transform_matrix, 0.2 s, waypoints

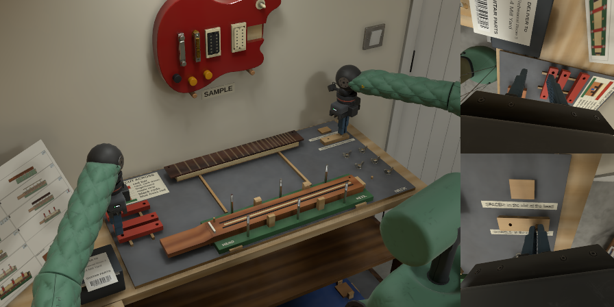R 897 -384 49, 0 0 -100, 25 -97 0, 5. L 677 507 133, 0 0 -100, 100 0 0, 40. Base. Camera -478 721 1150, 74 -35 -57, -44 -90 -1
right matrix: 0.967 0.255 -0.004 0.897 0.255 -0.967 0.001 -0.384 -0.004 -0.002 -1.000 0.049; gripper: 0.005
left matrix: 0.003 1.000 -0.002 0.677 1.000 -0.003 -0.001 0.507 -0.001 -0.002 -1.000 0.133; gripper: 0.040
base: 0.000 0.000 0.000

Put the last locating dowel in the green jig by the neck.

right matrix: 0.967 0.256 0.001 0.873 0.256 -0.967 0.002 -0.370 0.002 -0.002 -1.000 0.064; gripper: 0.000
left matrix: 0.006 1.000 0.002 0.677 1.000 -0.006 -0.006 0.507 -0.006 0.002 -1.000 0.133
base: 0.000 0.000 -0.001
